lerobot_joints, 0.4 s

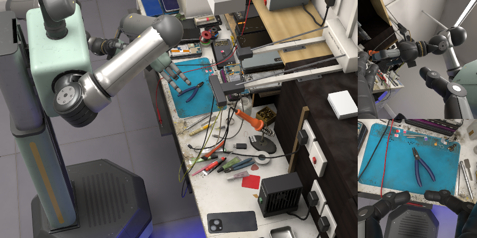R joints 115 -13 -111 114 -73 -12 -71, 436 94 116, 50 2 -87, 25 -96 12, 20, tips 0 -20 129, 23 102 129, 0 18 130, -23 103 129. L joints -55 46 5 120 -2 68 172, 288 225 164, 47 -73 51, -75 -2 66, 69, tips 0 13 145, 23 -85 142, 0 -74 147, -23 -85 142. Torso joints 649. Camera 152 -1354 1642, 13 62 -77, 97 -23 -2
{"right_j1.pos": 115.5, "right_j2.pos": -12.7, "right_j3.pos": -110.8, "right_j4.pos": 113.8, "right_j5.pos": -72.6, "right_j6.pos": -12.5, "right_j7.pos": -70.8, "right_grip.pos": 16, "right_thumb_x.pos": 0.0, "right_thumb_y.pos": -19.7, "right_thumb_z.pos": 129.1, "right_index_x.pos": 23.0, "right_index_y.pos": 102.4, "right_index_z.pos": 129.0, "right_middle_x.pos": 0.0, "right_middle_y.pos": 17.8, "right_middle_z.pos": 130.3, "right_ring_x.pos": -23.0, "right_ring_y.pos": 102.8, "right_ring_z.pos": 128.9, "left_j1.pos": -55.3, "left_j2.pos": 46.0, "left_j3.pos": 4.6, "left_j4.pos": 120.4, "left_j5.pos": -1.5, "left_j6.pos": 68.4, "left_j7.pos": 172.3, "left_grip.pos": 55, "left_thumb_x.pos": 0.0, "left_thumb_y.pos": 12.8, "left_thumb_z.pos": 144.6, "left_index_x.pos": 23.0, "left_index_y.pos": -84.5, "left_index_z.pos": 141.8, "left_middle_x.pos": 0.0, "left_middle_y.pos": -74.2, "left_middle_z.pos": 146.6, "left_ring_x.pos": -23.0, "left_ring_y.pos": -84.5, "left_ring_z.pos": 141.8, "t1.pos": 649.1}

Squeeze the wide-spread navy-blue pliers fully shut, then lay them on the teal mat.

{"done": true}
